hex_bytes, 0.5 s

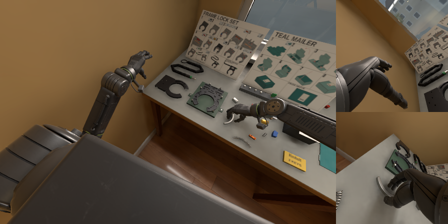R 340 563 317, 0 100 0, -74 0 67, 23, tips 13 22 104, 20 57 106, 5 58 105, -8 34 56, -18 32 50. L -96 367 484, 28 71 64, -28 70 -65, 81, tips 13 10 103, 18 -89 104, 3 -90 105, -11 -90 102, -24 -88 86. Base. Camera 1364, 0 84 54, 100 0 0

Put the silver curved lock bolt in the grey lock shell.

7FE7FA812800800800C887FF8367FC8007BE8068007BE7FF800800800800800800800800800800800800000800800800800800800800800800800800800800800800800800800
